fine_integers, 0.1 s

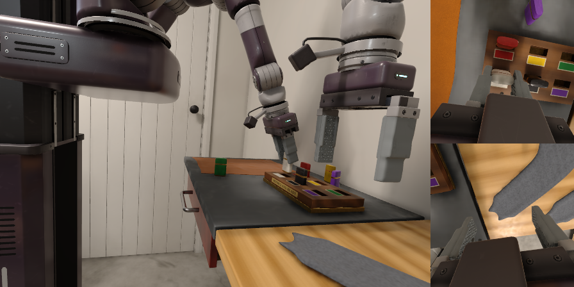R 375 -315 931, 0 0 -100, 0 -100 0, 94. L 463 -22 884, 38 0 -92, 0 -100 0, 35. Base. Camera 122 -559 978, 23 97 -12, 97 -23 7
37481,-31535,93139,-31414,-4,35,9400,46340,-2180,88389,30798,38,6096,3465,0,0,0

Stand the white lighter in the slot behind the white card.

37485,-31531,93135,-31429,1,32,9400,46250,-2206,88218,30807,34,6102,0,4,0,0
